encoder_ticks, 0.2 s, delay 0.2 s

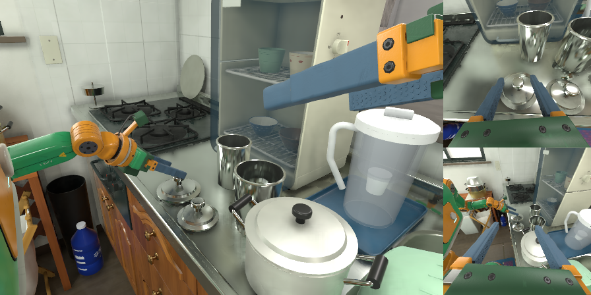R joints 57 66 -20 100 -48 82 -34, 356 -134 1210, 17 90 -41, 97 -23 -10, 80. L joints -17 34 6 121 -164 51 23, 423 291 924, 81 8 -58, 9 -100 0, 58. Torso joints 850. Camera 159 -257 1265, 55 72 -42, 80 -59 2
2693,2802,1817,3187,1500,2986,1663,80,1854,2430,2116,3429,179,2626,2310,58,850

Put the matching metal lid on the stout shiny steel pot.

2693,2803,1819,3189,1502,2986,1664,80,1901,2353,2116,3330,183,2577,2211,58,849
